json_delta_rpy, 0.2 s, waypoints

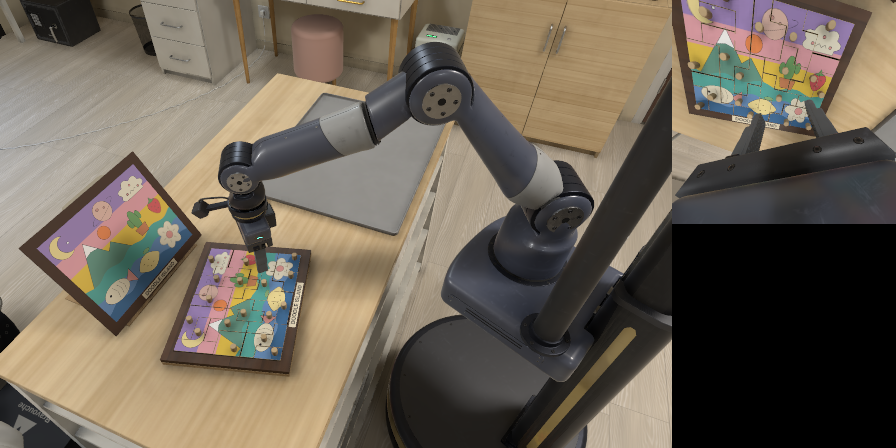R 441 431 917, 0 0 -100, 93 -37 0, 60. Base. Camera -101 755 1645, 48 -49 -72, -72 -70 0

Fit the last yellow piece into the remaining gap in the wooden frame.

{"arm": {"position": {"x": -28.0, "y": -29.8, "z": 27.2}, "rotation": {"roll": -0.2, "pitch": 0.2, "yaw": 0.0}}, "base": {"forward": 0.0, "left": -0.1, "turn_left": 0.0}}
